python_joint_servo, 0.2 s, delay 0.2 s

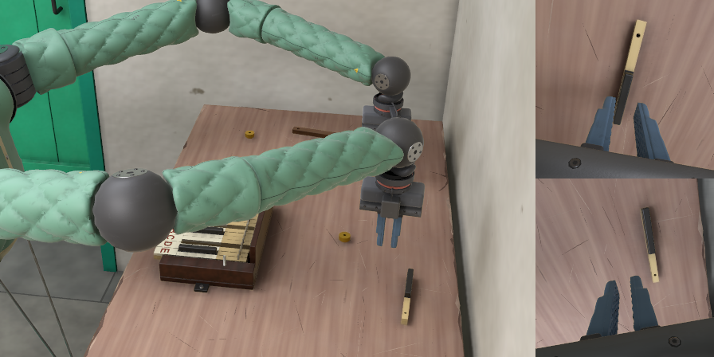R joints 106 21 -108 69 -72 84 -40, 960 -66 144, 0 0 -100, 100 -8 0, 15. L joints 101 42 -107 73 -80 83 -60, 951 369 73, -1 0 -100, -100 0 1, 23. Torso joints 545. Base. Camera 892 -1284 1024, -11 84 -53, 99 13 1
right.servo_j([1.844, 0.359, -1.881, 1.212, -1.262, 1.459, -0.690])
right.gripper.move(0.015)
left.servo_j([1.759, 0.737, -1.859, 1.281, -1.390, 1.453, -1.054])
left.gripper.move(0.023)
torso.move(0.545)
base.move(0.000, 0.000, 0.000)

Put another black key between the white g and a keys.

left.servo_j([1.757, 0.738, -1.860, 1.284, -1.394, 1.449, -1.049])
